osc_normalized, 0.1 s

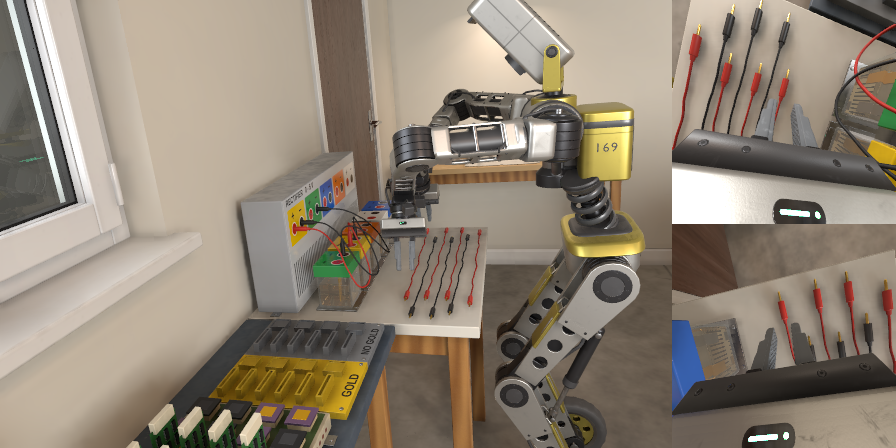R 412 -258 69, 0 -42 -91, -100 -1 1, 22. L 400 170 70, -4 42 -91, 100 10 0, 22. Base. Camera 144 1418 579, 31 -91 -29, -95 -29 -11

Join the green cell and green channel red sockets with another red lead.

[-0.002, -0.070, -0.078, -0.003, 0.002, 0.016, 0.61, -0.012, 0.061, -0.084, 0.000, 0.000, -0.049, 0.61, 0.000, 0.000, 0.000]
